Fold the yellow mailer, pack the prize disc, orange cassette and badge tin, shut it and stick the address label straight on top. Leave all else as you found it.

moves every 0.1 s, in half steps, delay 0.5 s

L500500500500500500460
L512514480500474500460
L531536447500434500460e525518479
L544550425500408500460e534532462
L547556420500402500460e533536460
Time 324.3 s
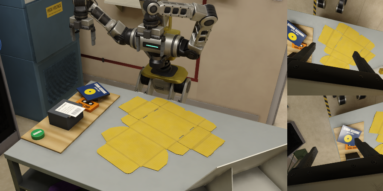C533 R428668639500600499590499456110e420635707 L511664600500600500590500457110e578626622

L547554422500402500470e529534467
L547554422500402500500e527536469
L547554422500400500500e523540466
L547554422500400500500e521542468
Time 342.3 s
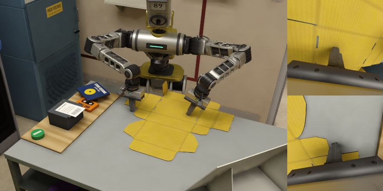C533 R491735583500600500409500542000e441671634 L559734575468594514415465539000e626673618

R551460478490500478500
R561470470487500473500e509496498
R568484467487500473500
R572502466489500475500
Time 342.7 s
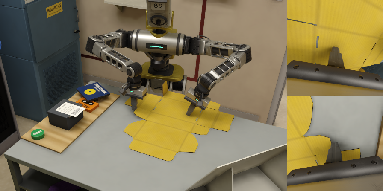C533 R494731582500600500409500542000e443669633 L559734575468594514415465539000e626673618

R570524467489500475500
R559542471491500482500
R543554478496500491500
R529548488
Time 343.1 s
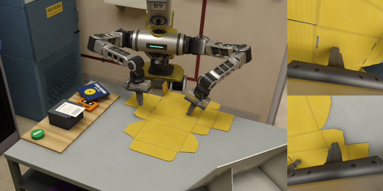C533 R503722578514599494410515542000e445667633 L559734575468594514415465539000e626673618

R512528492
R496496499501500504500
R480464508507500516500
R491456525507500516500
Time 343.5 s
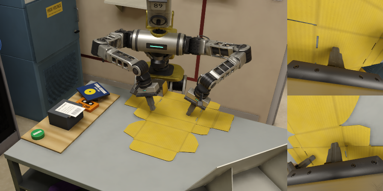C533 R518726571530594486414533540000e450673630 L559734575468594514415465539000e626673618

R524486552502500502500
R551514572498500491500 L509502504
R560522576494500489500 L527478510
R551526561496500491500 L550464514
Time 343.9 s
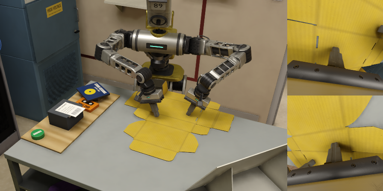C533 R521732569530594486414533539000e454676628 L559734575468594514415465539000e626673618

R526536534499500494500 L572476519
R506538509 L585496524e551510551
R500522500500500500500 L589504524e550514555
L589504524
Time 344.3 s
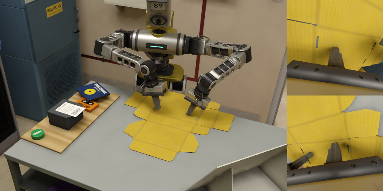C533 R525728579527596488413529540000e453671629 L559734575468594514415465539000e627673618

L591506523
L591506523
L589506522
L572516519
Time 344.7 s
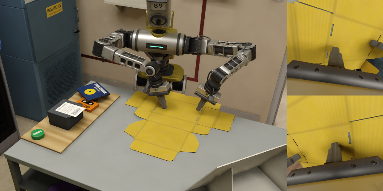C533 R532734588532594485415535540000e451672629 L574730579469594514415466539000e636674627

L535536509
L508542502
L500524498
hold
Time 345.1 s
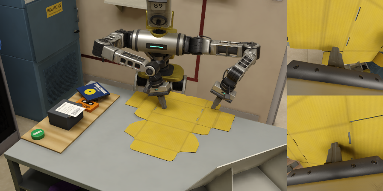C533 R532734588531594485415535539000e451672629 L596731585468594514415465539000e647681643

hold
hold
hold
hold
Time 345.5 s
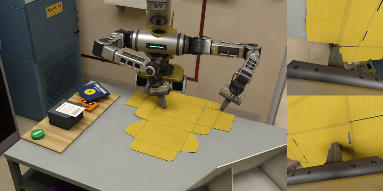C533 R532734588531594485415535539000e451672629 L603736587469594514415466539000e649683645

L498502498
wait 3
R500522500 L504516501
R500530500 L504530503
R500532500 L493526505
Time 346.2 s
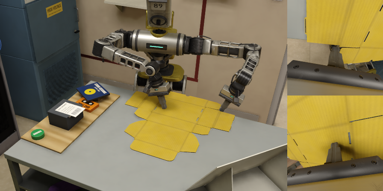C533 R532734588531594485415535539000e451672629 L603737587469594514415466539000e649683645

L480506506
L482472507
L485442505
L467426512
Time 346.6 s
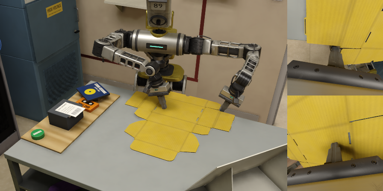C533 R532734588532594485415535539000e451672629 L603740587469594514415466539000e649684645

R500530500 L445422521
L429440528e494478491
L424468531e491476486
L426500532
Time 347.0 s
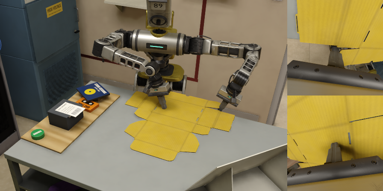C533 R532734588532594485415535539000e451672629 L600737589469594514414466539000e649684645

L431526529
L446548524
L462556515
L482540507
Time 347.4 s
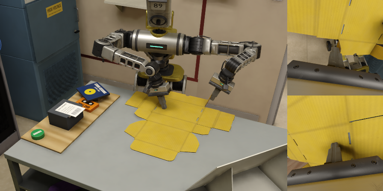C533 R532734588532594485415535539000e451673629 L588723594469594514414466539000e648681644

L496512499
L512480492
L518458481500498500500
L503464454498498498500
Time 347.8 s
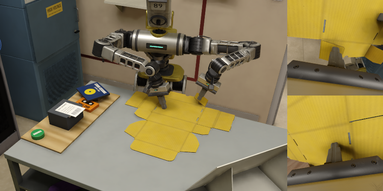C533 R532734588532593485415535539000e451673629 L575730600469594514414466539000e646679640

L482482427497500493500
L486498411496502489500e450462437
L498506408494500489500e452470445
L513510409495500487500e453478452
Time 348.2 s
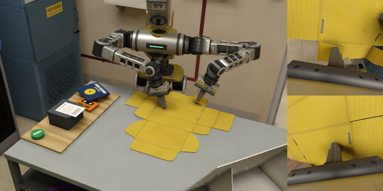C533 R532734588532594484415535539000e451673629 L575728599469594514414466539000e646679640

L521516408493500484500
L523516407491500484500
L523516407491500484500
L523516407493500484500
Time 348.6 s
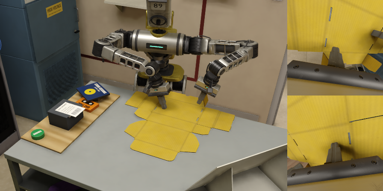C533 R532734588532594485415535539000e451672629 L573726582475596511412473540000e636672628

L523516407493500484500
L525516407491500484500
L524518415491500484500
L515526446
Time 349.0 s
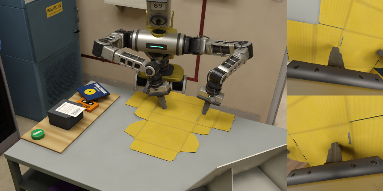C533 R532734588532594485415535539000e451673629 L578728563487599506410485541000e626670618

L506534479
L503526495
hold
hold
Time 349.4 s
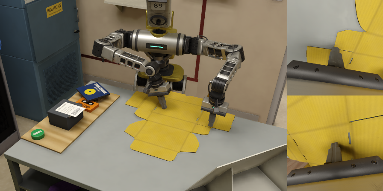C533 R532734588532594485415535539000e451673629 L582731546497600502409496541000e615671611

L491504502500500498500
L484504507500502498500
L487500505
L494492501
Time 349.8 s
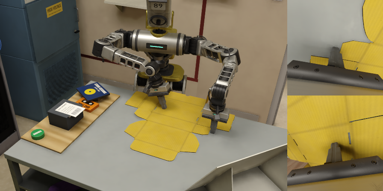C533 R532734588532594484415535539000e451673629 L583736541499600500409499541000e610674608

L491478502
L487464503502502502500
L480458508503502507500e497476504
L471458512506502511500
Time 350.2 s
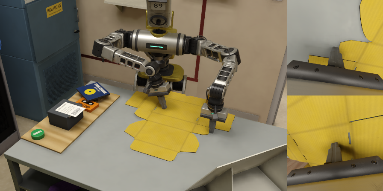C533 R532734588532594485415535539000e451673629 L582735542501600499409501542000e610674608

L455466519511500518500
L441474527515500526500
L426490534516502530500
L426502532513502527500
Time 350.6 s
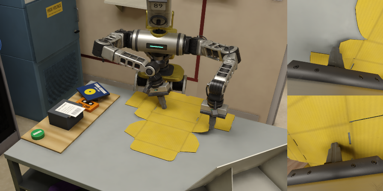C533 R532734588532594485415535539000e451672629 L581728543500600500409500542000e609670608

L430518531511500525500
L437536528510500520500
L451552521507500514500
L467558514
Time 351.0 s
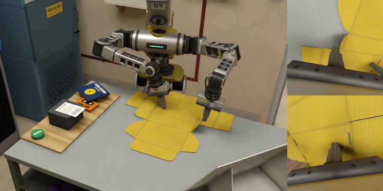C533 R532734588532594485415535539000e451672629 L571722547486599507410485542000e609668609

L483540505
L496512499500500498500
L512476492496500489500
L526456493491500482500
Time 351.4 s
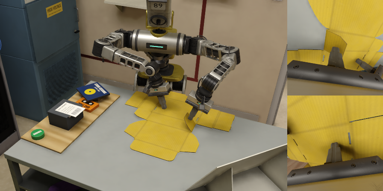C533 R532734588532594485415535539000e451672629 L557726554470594514415467540000e610672608

L527474530496500491500e536472524
R498524500 L524506572503500505500e573490542
R484496499505500505500 L524522593506500511500e584508548
R466468497506500509500 L520528590506500511500e576516548
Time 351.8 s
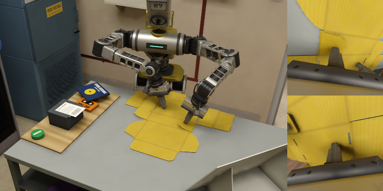C533 R532734588532594485415535539000e451672629 L554732555470594514414467540000e609675607

R435466491507500516500 L511542557504500509500
R406486489510500522500 L502552521
R392504488513500525500 L500542500
R392506488513500525500
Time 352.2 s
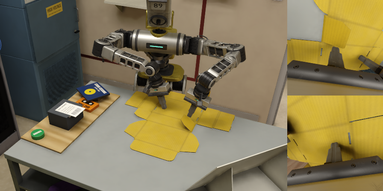C533 R531734588531594485415535539000e451672629 L559728565474596512413471540000e617670612

R393506486511500525500
R401508486511500525500
R438524491507500516500
R480540496
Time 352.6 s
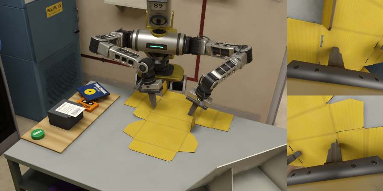C533 R515730586519598491411520541000e447669632 L561735575468594513415465540000e628674619

R498532498
hold
hold
R506506489
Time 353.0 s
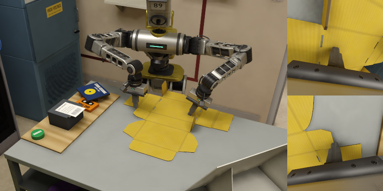C533 R493732584501600500409501542000e441668634 L561735575468594514415465540000e628674619

R512504482502498500500
R511500484
R508494489
R509478494
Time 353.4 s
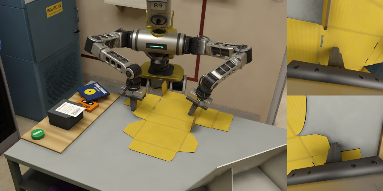C533 R493735584500600499409501542000e441670634 L561735575468594514415465540000e628674619

R512464492e509474504
R520456490497500495500e512474502
R529456486494500491500
R543462478491500482500
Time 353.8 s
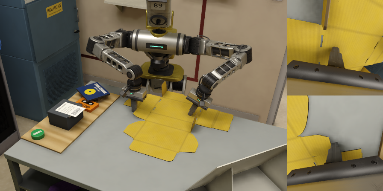C533 R493735582499600501409499542000e444670633 L561735575468594513415465539000e628674619

R557470473489500473500
R570486465488500471500
R573500464487500473500
R572518466489500475500
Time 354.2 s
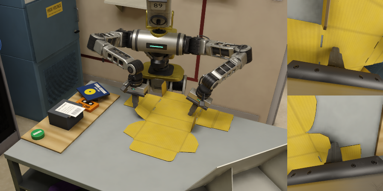C533 R496727581501600499409502541000e445667633 L561735575468594513415465539000e628674619

R566536467490500480500
R550552474494500489500
R535556481
R518538489
